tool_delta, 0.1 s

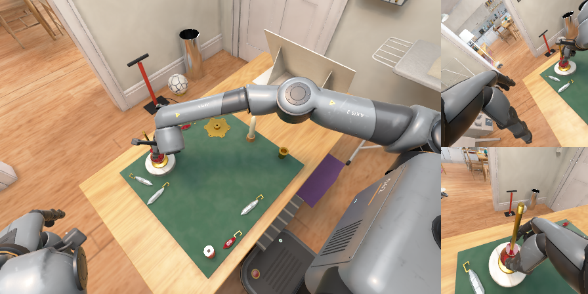R -261 652 403, -44 89 -13, -7 12 99, 19, tips 16 22 124, 26 71 125, 6 44 74, -13 40 66. L -305 416 60, 0 100 0, 72 1 -69, 96, tips 17 13 122, 29 -106 123, 6 -107 125, -18 -107 121. Camera 762, -3 84 54, 100 3 0

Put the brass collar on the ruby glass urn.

R497500494500500500507t501494500i501506500m500500499r500500500 L500500500
